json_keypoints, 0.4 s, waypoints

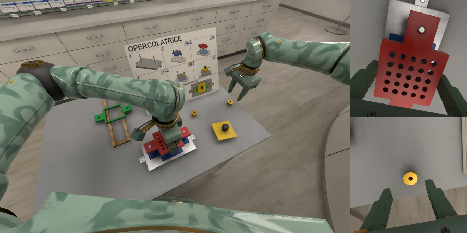R 591 -236 79, 0 0 -100, 86 51 0, 52. L 335 49 85, 1 1 -100, 86 51 1, 88. Base. Camera 141 6 497, 58 5 -81, 8 -100 0
{"right": {"points": [592.0, -236.1, 198.9, 560.7, -253.8, 79.0, 622.2, -217.3, 78.9]}, "left": {"points": [334.7, 48.1, 205.4, 382.0, 76.4, 86.0, 288.9, 21.9, 84.9]}, "base": [0.0, 0.0, 0.000]}

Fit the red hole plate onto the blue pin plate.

{"right": {"points": [592.4, -235.9, 198.6, 561.1, -253.7, 78.7, 622.6, -217.2, 78.5]}, "left": {"points": [334.6, 48.5, 201.9, 376.0, 73.9, 82.1, 292.7, 25.2, 81.8]}, "base": [0.0, -0.1, 0.000]}
